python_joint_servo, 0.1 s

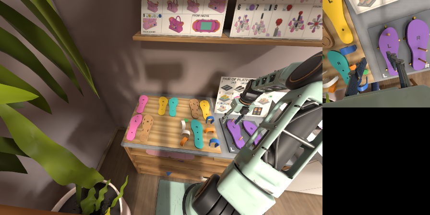R joints 42 42 18 91 -16 49 -17, 507 -270 114, 1 0 -100, -2 -100 0, 73. Torso joints 376. Base. Camera 0 144 714, 69 8 -72, 12 -99 0
arm.servo_j([0.734, 0.738, 0.313, 1.580, -0.275, 0.862, -0.302])
arm.gripper.move(0.073)
torso.move(0.376)
base.move(0.000, 0.000, 0.000)

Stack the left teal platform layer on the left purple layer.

arm.servo_j([0.642, 0.729, 0.317, 1.598, -0.273, 0.856, -0.205])
torso.move(0.377)
